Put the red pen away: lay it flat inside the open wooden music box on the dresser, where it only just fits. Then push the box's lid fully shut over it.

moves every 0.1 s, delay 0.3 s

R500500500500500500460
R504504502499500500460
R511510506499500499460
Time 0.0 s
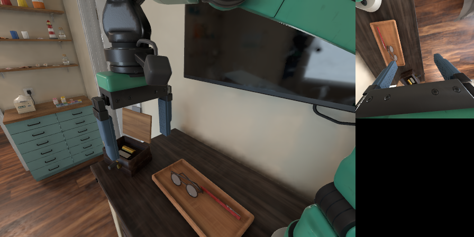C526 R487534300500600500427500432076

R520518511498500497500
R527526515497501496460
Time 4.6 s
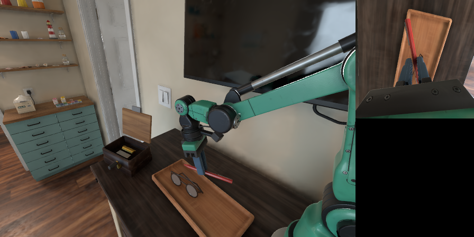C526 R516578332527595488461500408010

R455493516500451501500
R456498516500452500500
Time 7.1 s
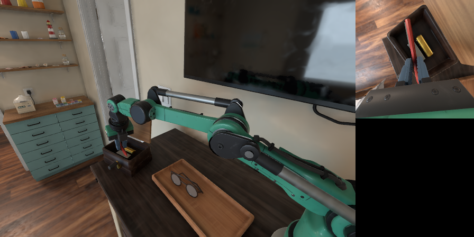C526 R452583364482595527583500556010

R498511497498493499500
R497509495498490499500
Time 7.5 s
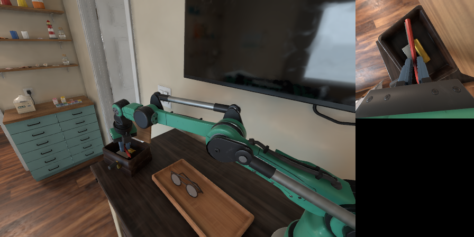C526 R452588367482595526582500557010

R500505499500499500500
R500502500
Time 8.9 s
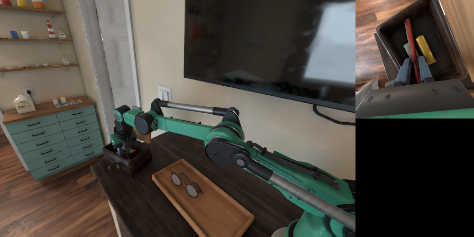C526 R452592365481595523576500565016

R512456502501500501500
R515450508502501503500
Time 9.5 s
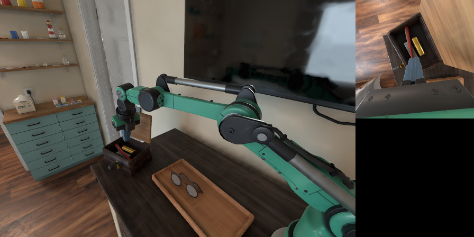C526 R457573366479595524576501565000

R529482539509512502500
R524503534511513499500
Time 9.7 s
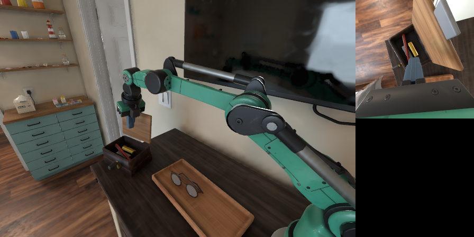C526 R461563370477593527577501563000

R518519527512513496500
R511525517510510495500
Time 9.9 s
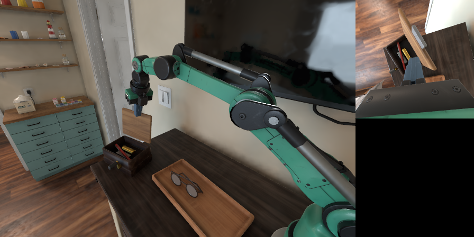C526 R467556378476592533581500558000

R505521509506506495500
R502513504503503497500
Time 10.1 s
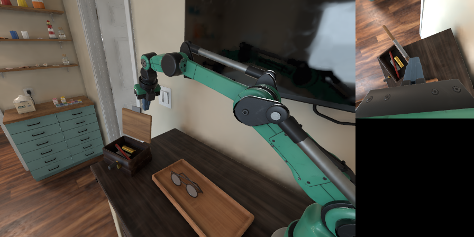C526 R471555384478590539585498552000

hold
hold
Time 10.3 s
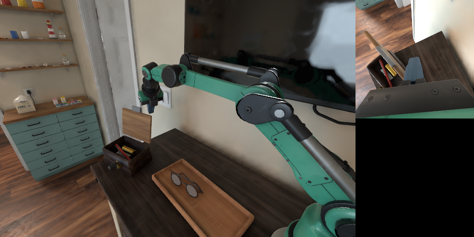C526 R475561389487586550590489543000

hold
R495498492
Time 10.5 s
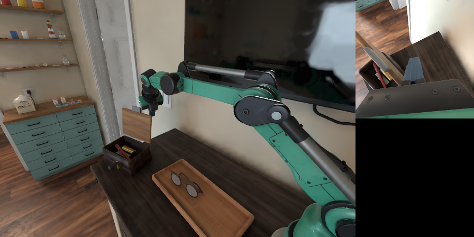C526 R475564390490585552590486540000

R490496484499501500500
R487494479497501501500
R486494477496500502500
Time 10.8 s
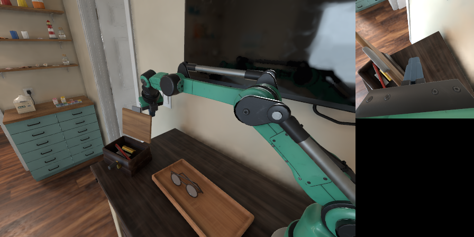C526 R475564390490585552591486540000

R486497477496500502500
R485500475495500501500
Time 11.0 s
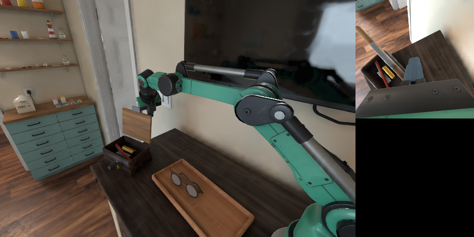C526 R474564387490585552591486540000

R484504474495500501500
R484508473494500502500
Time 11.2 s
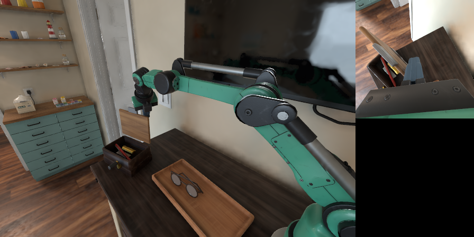C526 R471562382489586549591488540000

R482515471492501503500
R482523470491501502500
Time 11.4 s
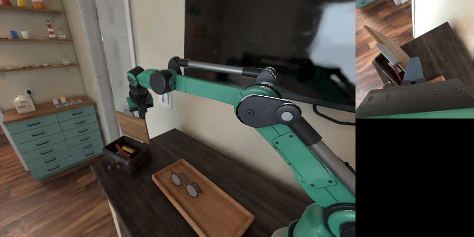C526 R467562377489588546591491540000

R484531473491500502500
R487535478491500502500
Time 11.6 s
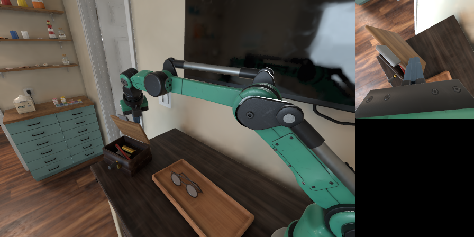C526 R464564371487589543591493540000

R491531486493500502500
R495525492495500501500
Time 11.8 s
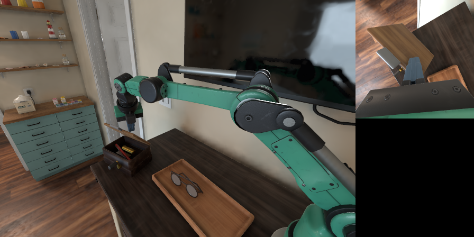C526 R461567367486591539592497540000

R498519496496500501500
R499515498497500501500
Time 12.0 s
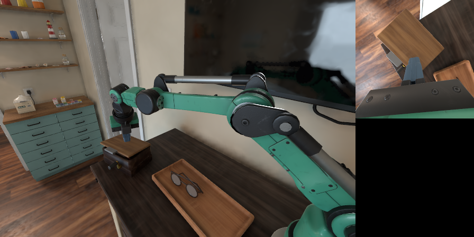C526 R457576360485594531592501540000

R500508499498499500500
R500503500
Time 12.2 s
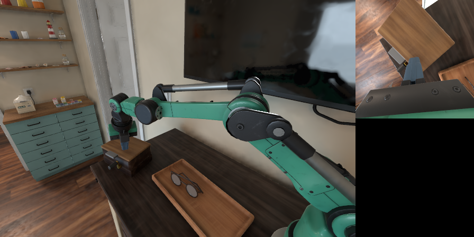C526 R456581358484595528592504540000

R500501500500500500500
hold
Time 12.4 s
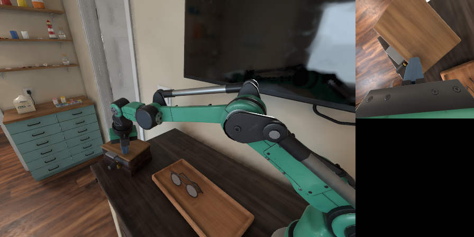C526 R456584358483595526592505540000

hold
R501489499
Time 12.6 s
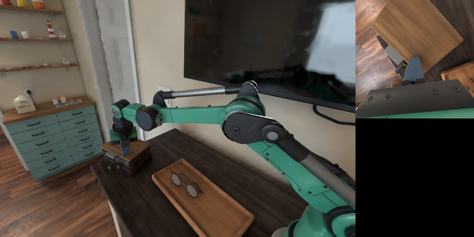C526 R456585358483595525591505540000

R504476497500500500540
R512465490500500500540
R518461484500500500540
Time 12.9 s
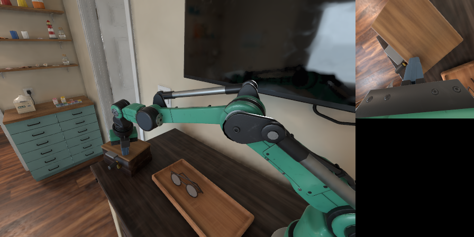C526 R456585358483595525591506540000

R518467484500500500540
R514477488500500500540
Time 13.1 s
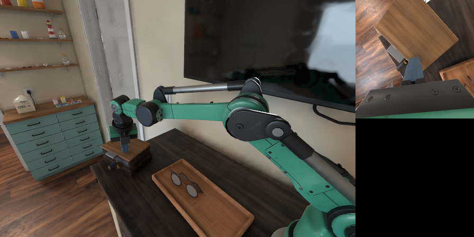C526 R457580357483595525591506540000

R508488494500500500540
R503496498500500500524
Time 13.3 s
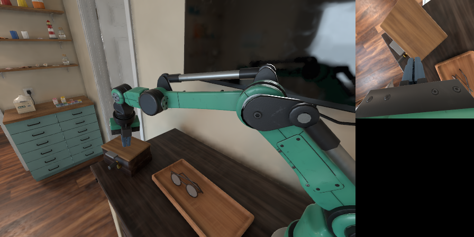C526 R460572354483595525591506540013

R500500500
hold
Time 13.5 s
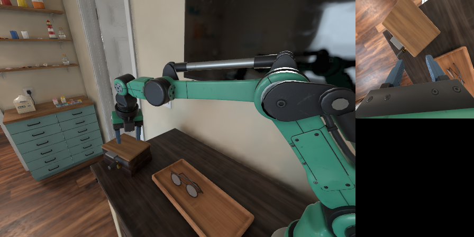C526 R463568352483595525591506540045

hold
hold
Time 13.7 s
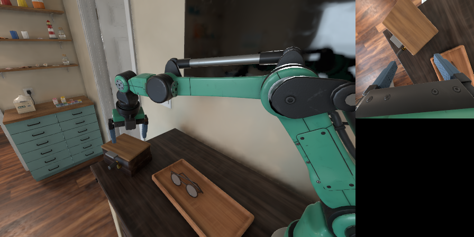C526 R464566351483595525591506540076

hold
hold
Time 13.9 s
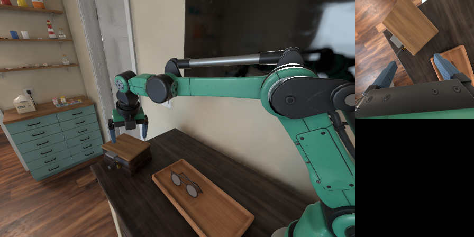C526 R464566351483595525591506540076

hold
hold
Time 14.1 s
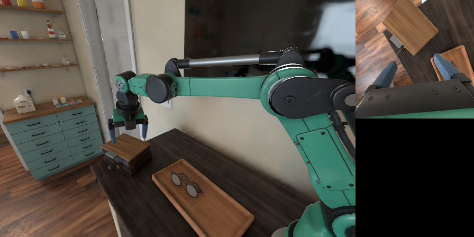C526 R464566351483595525591506540076

hold
hold
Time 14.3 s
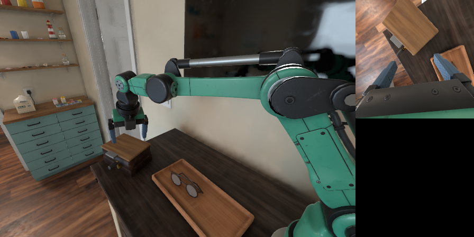C526 R464566351483595525591506540076

hold
hold
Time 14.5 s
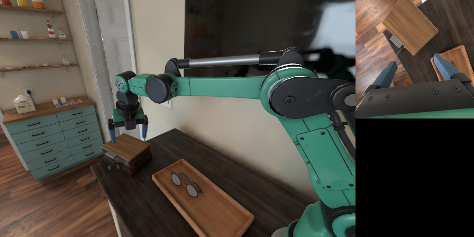C526 R464566351483595525591506540076

done
